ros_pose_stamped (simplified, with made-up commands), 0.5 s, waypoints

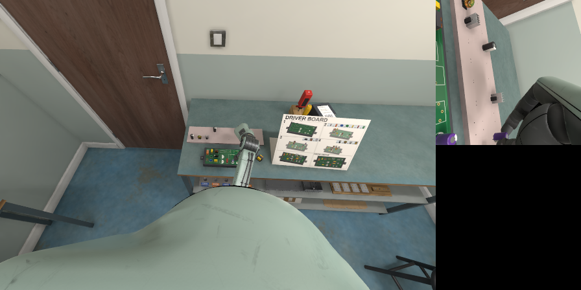R 695 -15 85, 44 -37 -82, 73 68 8, 0, tips 20 43 148, 22 70 151, 8 54 75, -14 51 67. Base. Camera 97 16 899, 52 12 -84, 23 -97 0
pose: {position: {x: 0.6952, y: -0.0153, z: 0.0852}, orientation: {x: 0.391, y: 0.870, z: -0.084, w: 0.290}}
gripper: {position: 0.0000}
thumb: {thumb_x: 0.0197, thumb_y: 0.0432, thumb_z: 0.1484}
index: {index_x: 0.0220, index_y: 0.0697, index_z: 0.1505}
middle: {middle_x: 0.0080, middle_y: 0.0542, middle_z: 0.0754}
ring: {ring_x: -0.0143, ring_y: 0.0514, ring_z: 0.0671}
base: {forward: 0.0000, left: 0.0000, turn_left: 0.000}

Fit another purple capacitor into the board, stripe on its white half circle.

pose: {position: {x: 0.6079, y: 0.0009, z: 0.0848}, orientation: {x: 0.627, y: 0.716, z: -0.156, w: 0.265}}
thumb: {thumb_x: 0.0204, thumb_y: 0.0521, thumb_z: 0.1457}
index: {index_x: 0.0234, index_y: 0.0598, index_z: 0.1475}
middle: {middle_x: 0.0080, middle_y: 0.0542, middle_z: 0.0753}
ring: {ring_x: -0.0143, ring_y: 0.0514, ring_z: 0.0670}
base: {forward: 0.0000, left: 0.0000, turn_left: 0.001}
